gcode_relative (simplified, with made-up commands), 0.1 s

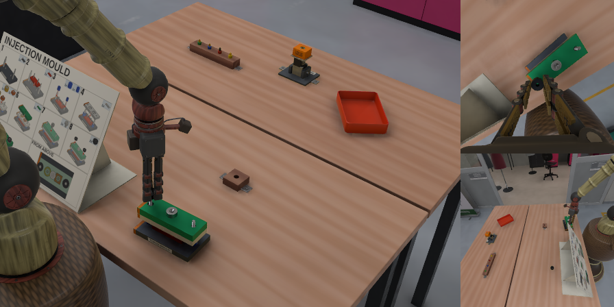R 353 -3 123, -1 0 -100, -33 -94 0, 28. Base. Camera -245 -981 1100, 52 60 -61, 78 -62 5

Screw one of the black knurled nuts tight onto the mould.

G91 G1 X-0.5 Y0.2 Z-3.1 A0.0 B0.0 C0.0 S0.0
